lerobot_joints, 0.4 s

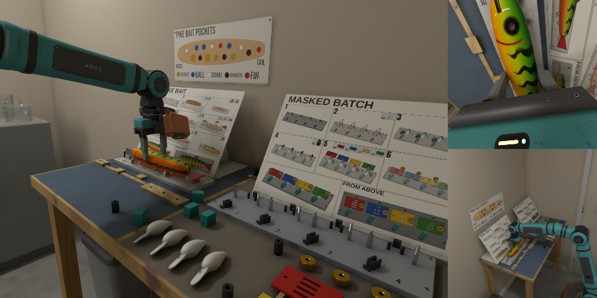R joints 44 13 89 0 78 92, 580 -509 57, 0 0 -100, 69 -72 0, 58. Base. Camera -267 -637 300, 96 -11 -26, -11 -99 3
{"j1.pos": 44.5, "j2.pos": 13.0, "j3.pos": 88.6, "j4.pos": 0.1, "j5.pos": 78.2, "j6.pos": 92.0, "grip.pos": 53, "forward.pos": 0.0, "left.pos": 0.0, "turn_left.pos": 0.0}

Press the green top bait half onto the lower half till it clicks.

{"j1.pos": 44.5, "j2.pos": 13.0, "j3.pos": 89.4, "j4.pos": 0.0, "j5.pos": 77.3, "j6.pos": 91.9, "grip.pos": 44, "forward.pos": 0.0, "left.pos": -0.1, "turn_left.pos": 0.0}
